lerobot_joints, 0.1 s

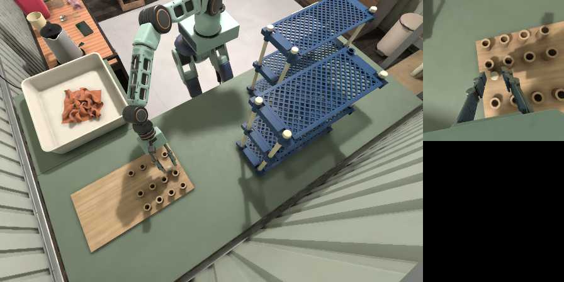R joints 68 69 30 55 -1 46 -63, 546 -532 842, 49 4 -87, 8 -100 0, 43. Torso joints 336. Base. Camera 884 -534 1738, -34 23 -91, 54 84 1
{"j1.pos": 68.2, "j2.pos": 68.5, "j3.pos": 29.8, "j4.pos": 54.6, "j5.pos": -1.4, "j6.pos": 45.9, "j7.pos": -63.2, "grip.pos": 31, "t1.pos": 336.2, "forward.pos": 0.0, "left.pos": 0.0, "turn_left.pos": 0.0}

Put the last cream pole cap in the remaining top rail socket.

{"j1.pos": 68.2, "j2.pos": 69.6, "j3.pos": 29.7, "j4.pos": 54.5, "j5.pos": -1.4, "j6.pos": 45.0, "j7.pos": -63.7, "grip.pos": 31, "t1.pos": 336.2, "forward.pos": 0.0, "left.pos": -0.2, "turn_left.pos": 0.0}
